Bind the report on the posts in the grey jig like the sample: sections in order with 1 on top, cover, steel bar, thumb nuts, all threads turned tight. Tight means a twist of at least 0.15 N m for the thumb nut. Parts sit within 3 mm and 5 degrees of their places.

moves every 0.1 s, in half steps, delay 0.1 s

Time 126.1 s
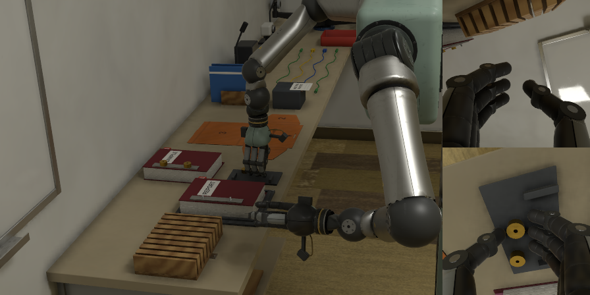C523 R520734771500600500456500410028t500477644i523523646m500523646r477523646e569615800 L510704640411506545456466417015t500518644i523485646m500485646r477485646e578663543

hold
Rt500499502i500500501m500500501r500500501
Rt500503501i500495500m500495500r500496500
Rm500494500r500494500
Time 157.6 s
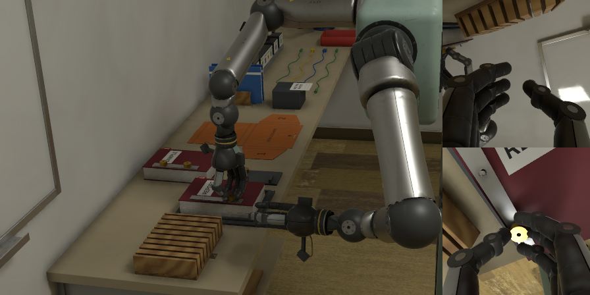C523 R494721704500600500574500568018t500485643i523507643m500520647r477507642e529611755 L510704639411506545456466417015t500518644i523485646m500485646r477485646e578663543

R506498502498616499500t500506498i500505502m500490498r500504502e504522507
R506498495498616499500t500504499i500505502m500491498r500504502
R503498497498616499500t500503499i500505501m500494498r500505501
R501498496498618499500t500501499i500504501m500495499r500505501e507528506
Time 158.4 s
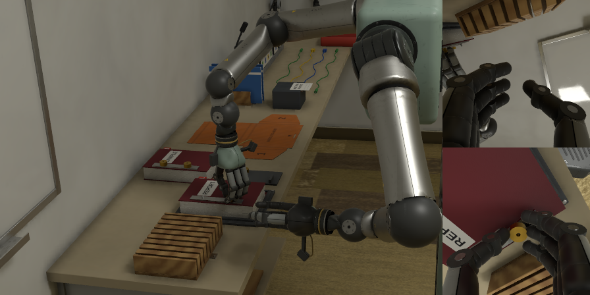C523 R495721704500600500553500415020t500483644i523515646m500520647r477515646e533623759 L510704639411506545456466417015t500518644i523485646m500485646r477485646e578663543

R498498499500620500500e499496498
R498498499500620500500t500506498e499500498
R498498499500620500500e502506501
R498498499500620500500r500499500e500496500
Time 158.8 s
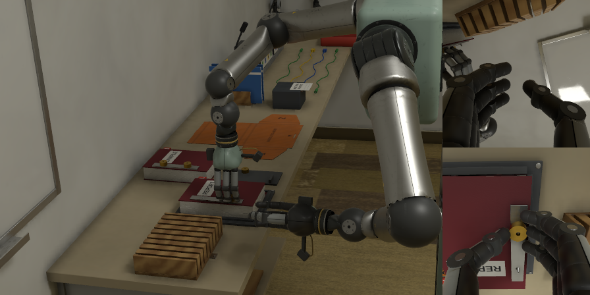C523 R495721704500600500467500405019t500483644i523514646m500520647r477514646e533623759 L510704639411506545456466417015t500518644i523485646m500485646r477485646e578663543

R496498501500620500500e499496498
R496498501500618500500e500496500
R497498503500620500500t500504499m500496499e500502500
R497498503500620500500t500501500m500501500
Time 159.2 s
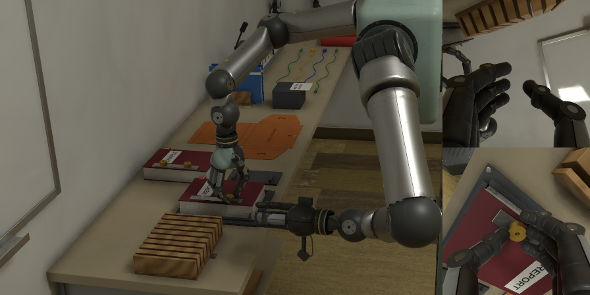C523 R495721704500600500406500466019t500483644i523514646m500519647r477513646e533623759 L510704639411506545456466417015t500518644i523485646m500485646r477485646e578663543

R497498503500596500500t500500499i500501500r500501500
R499500504500550500500t500500499m500502500r500502500
Ri500502500m500502500r500503500
Rt500501499i500502500
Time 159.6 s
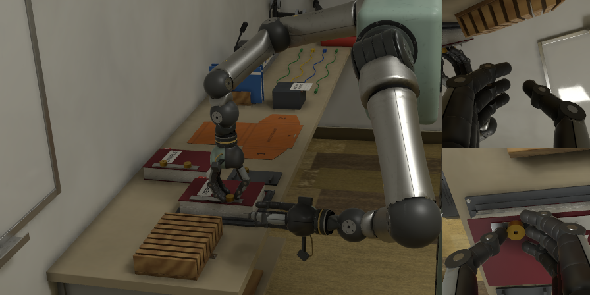C523 R495721704500600500405500531023t500480645i523514646m500520647r477513646e534627760 L510704639411506545456466417015t500518644i523485646m500485646r477485646e578663543

Rt500499499i500504500m500505500r500504500
R500498500499476502500m500505500r500503500
R500498500499430502500m500505500e493478496
R502498501499394502500m500502500
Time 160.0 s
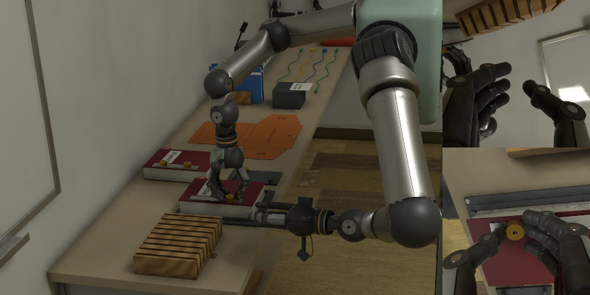C523 R494721704500600500403500526028t500478644i523517646m500523647r477517646e534626760 L510704639411506545456466417015t500518644i523485646m500485646r477485646e578663543

R502498499499382502500m500500501
R502500501501382502500m500498500e490468491
R502498501501382502500
R502498501499382502500i500501500r500502500
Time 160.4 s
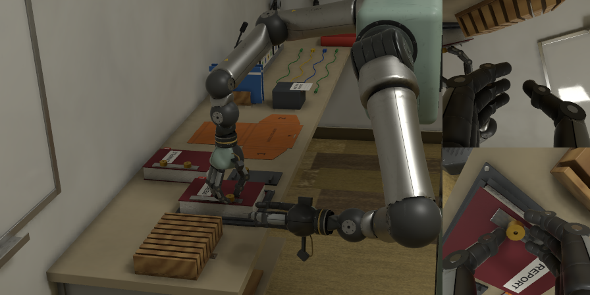C523 R494721704500600500416500446029t500478644i523518646m500525647r477518646e532620759 L510704639411506545456466417015t500518644i523485646m500485646r477485646e578663543

R502498501500380500500t500499501i500502501m500498500
R502498501502382501500r500503501e492464485
R502498501501382502500i500502501
R502498501499380502500
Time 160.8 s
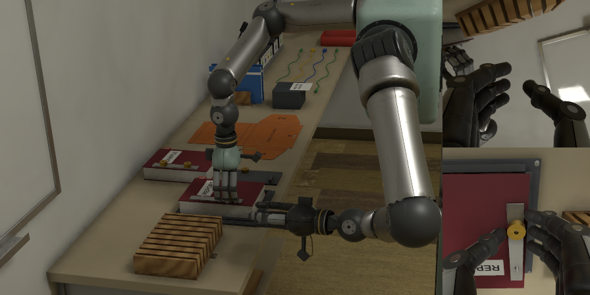C523 R494721704500600500489500401028t500478644i523520646m500523647r477520646e530613756 L510704639411506545456466417015t500518644i523485646m500485646r477485646e578663543

R502498501500380500500e491466481
R504500501500382500500i500501500
R502498501499382502500e493464475
R502498501499380502500
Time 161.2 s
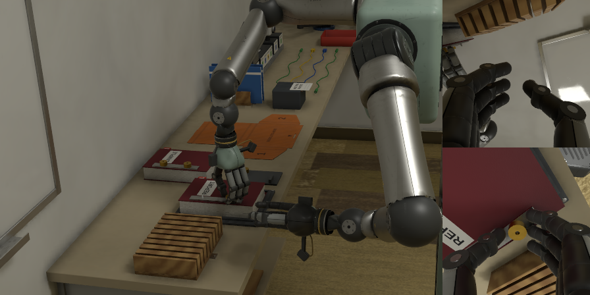C523 R494721704500600500570500429027t500477645i523521647m500522647r477521647e528606753 L510704639411506545456466417015t500518644i523485646m500485646r477485646e578663544

R504498501501380502500
R504498501499382502500e495464474
R502500501499382502500
R501500502501382502500
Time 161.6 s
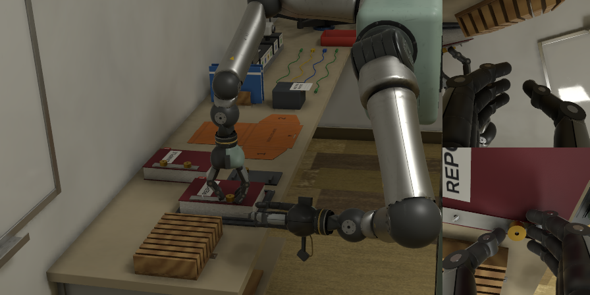C523 R494721704500600500599500511027t500477645i523521647m500522647r477521647e527598747 L510704639411506545456466417015t500518644i523485646m500485646r477485646e578663543

R502500501499386502500e497484480
R502498501499388502500e499498496
R501498502499388502500e499498496
R503500503499388502500e499498496
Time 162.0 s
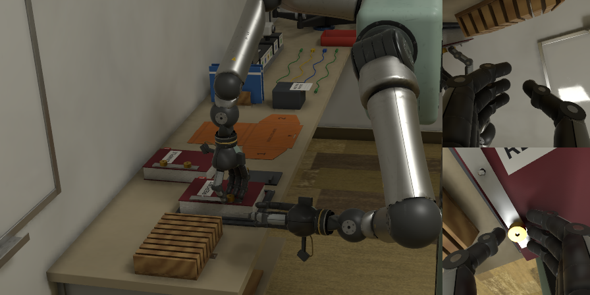C523 R494721704500600500556500583027t500477645i523521647m500522647r477521646e527593743 L510704639411506545456466417015t500518644i523485646m500485646r477485646e578663543

R504498501501388502500e499506502
R502498499501386502500t500501500i500498500m500497500r500498500e499506502
R502498501500388500500t500504500i500499500m500495500r500495500e498498491
R501500496500402500500t500499500i500497499m500498500r500499500e499492489
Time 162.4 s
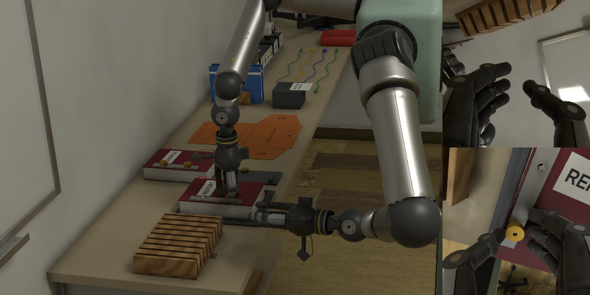C523 R494721705500600501476499597027t500477645i523526648m500521647r477521647e527593743 L510704639411506545456466417015t500518644i523485646m500485646r477485646e578663543

R496498491498482501500t500509497i500487496m500496498r500497498e502534528
R490498485497566503500t500520492i500478494m500491496r500492497e509574563
R493498490498606501500t500530485i500471491m500485494r500486494e510570553
R497498497498616499500
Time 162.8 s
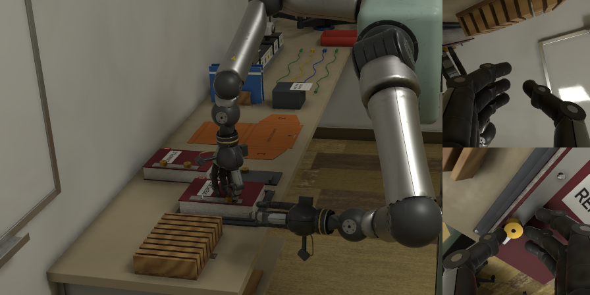C523 R495721705500600500462500593019t500480644i523531648m500516646r477516645e528600749 L510704640411506545456466417015t500518644i523485646m500485646r477485646e578663543

R494496500499620502500t500527486i500482495m500483494r500491497
R493496504499622502500t500524487i500485495m500481493
R493496510500622500500t500520490i500495499m500479492
R497498512500622500500t500515493i500499501m500482494r500500501
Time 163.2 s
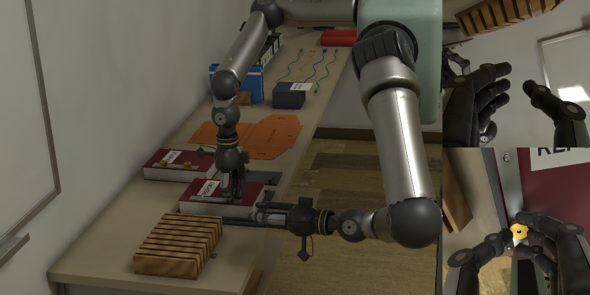C523 R495721702500600500546500589016t500487642i523507641m500521647r477504641e529610754 L510704639411506545456466417015t500518644i523485646m500485646r477485646e578663543

R499500512500620500500t500510496i500503502m500484495r500503502
R501504511501618498500t500507499i500504503m500486496r500504503e506520508
R504504509501620498500t500502501i500505503m500488497r500505503e503518503
R504504509501622496500t500500501i500505502m500489497r500505502e507526506
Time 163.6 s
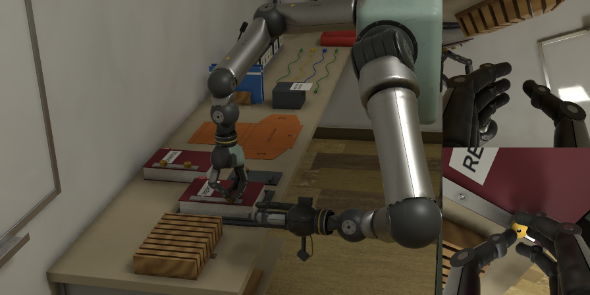C523 R494720703499600499598501522011t500492640i523507643m500521647r477506643e531616758 L510704639411506545456466417015t500518644i523485646m500485646r477485646e578663543

R506506508499622496500t500498502i500505502m500490498r500505502e510534509
R506506508501622498500t500497502m500492498e507534504
R507506506501622498500t500497502i500503501m500493498r500503501e506530502
R505508506499622496500t500496503r500502501e502516499
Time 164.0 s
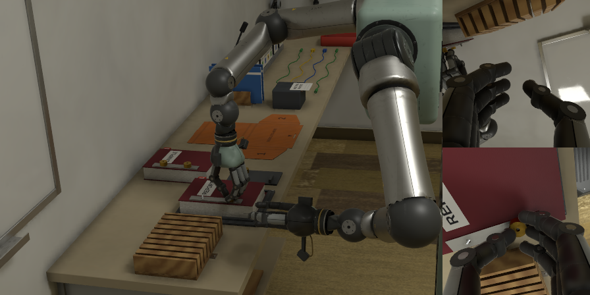C523 R494720703499600500578501438011t500490641i523512645m500519648r477511645e532621759 L510704639411506545456466417015t500518644i523485646m500485646r477485646e578663543

R505508506499622496500t500495503i500502501m500495499r500502501e502512499
R505508504499620498500i500502501m500495499e499502498
R505508504499620498500e502510501
R505510504499622498500t500495502r500501500e502508501
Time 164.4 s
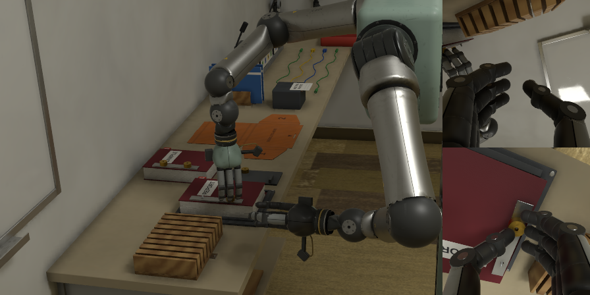C523 R494720704499600500502500400011t500489642i523515646m500518648r477513646e533622759 L510704639411506545456466417015t500518644i523485646m500485646r477485646e578663543

R506510502499624498500i500501500e502506501
R504510501499622498500t500495502e501508498
R504510501499622498500e502506501
R504510499498622499500r500501500e502510501
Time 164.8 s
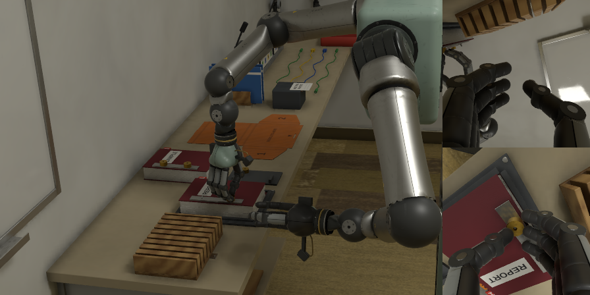C523 R494720704500600500423500436011t500487642i523516646m500516647r477514646e533623759 L510704639411506545456466417015t500518644i523485646m500485646r477485646e578663543

R504510499500622500500t500495502i500502500m500500499r500502500
R504510499498616499500t500493502i500504500m500504499r500505500
R503510497498578499500t500491503i500505500m500506500r500507501
Rt500490502m500506500
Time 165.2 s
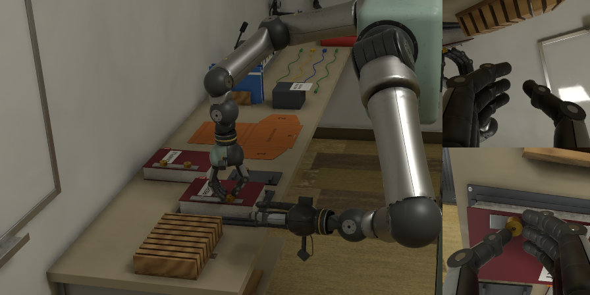C523 R494720705500600500402500518012t500486642i523517646m500515646r477515646e534626760 L510704639411506545456466417015t500518644i523485646m500485646r477485646e578663543

R504508495499508502500t500489503i500503500
Rt500488504r500502500
Rt500488504
R506506495t500486504i500501500m500501500
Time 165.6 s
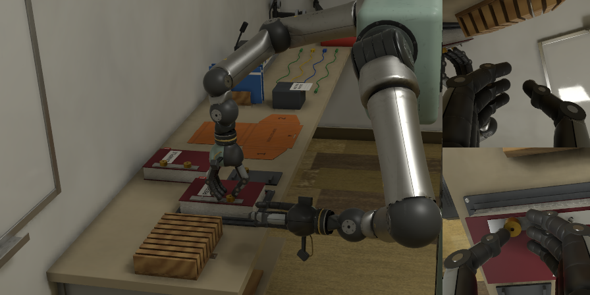C523 R494720705500600500405500531020t500483642i523521646m500521646r477521647e534627760 L510704639411506545456466417015t500518644i523485646m500485646r477485646e578663543

R506488500t500481504i500504500m500505500r500505500e496482501
R507468510500498500500t500479504i500504500e499466512
R509466548500472500500t500492501
R517484590500442500500t500502499i500502500
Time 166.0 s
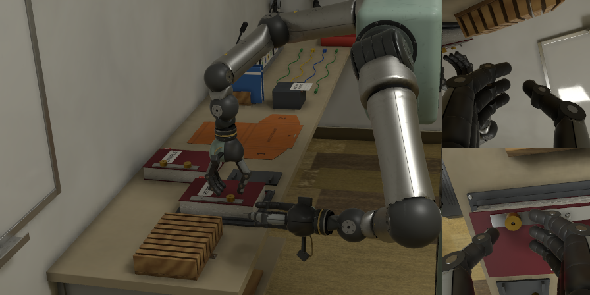C523 R494716706500600500404500528041t500466646i523525647m500525646r477525647e534623761 L510704639411506545456466417015t500518644i523485646m500485646r477485646e578663543

R520496618499426502500t500507499
R521500627499422502500t500506499
R521502629500420500500e557470575
R522502625502420501500e560470567
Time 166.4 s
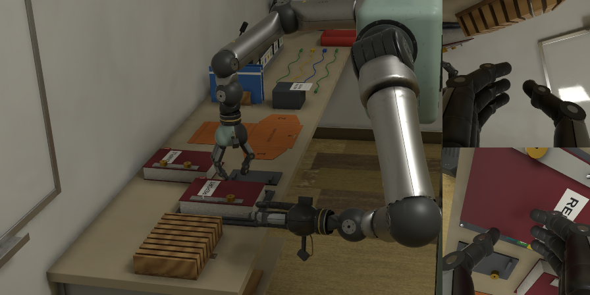C523 R499715732500600500404500474038t500471645i523526647m500526646r477526647e544618778 L510704640411506545456466417015t500518644i523485646m500485646r477485646e578663543

R520500623501422502500e561474562
R520502623502424501500e556478550
R520512618502434501500e552486542
R519522608500450500500e545494532
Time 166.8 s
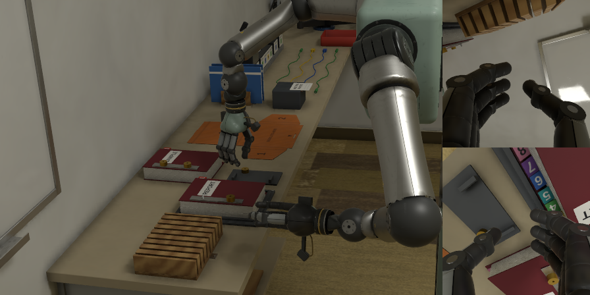C523 R503716758500600500433500426037t500472645i523526647m500526646r477526647e557612792 L510704639411506545456466417015t500518644i523485646m500485646r477485646e578663543

R519534593500472500500
R514536581502488501500
R513532550
hold
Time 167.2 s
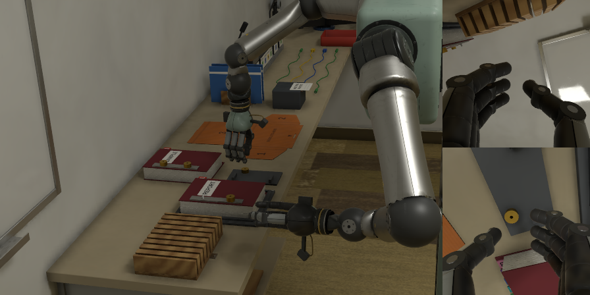C523 R507723777500600500448500415037t500472645i523526647m500526646r477526647e566613798 L510704640411506545456466417015t500518644i523485646m500485646r477485646e578663543

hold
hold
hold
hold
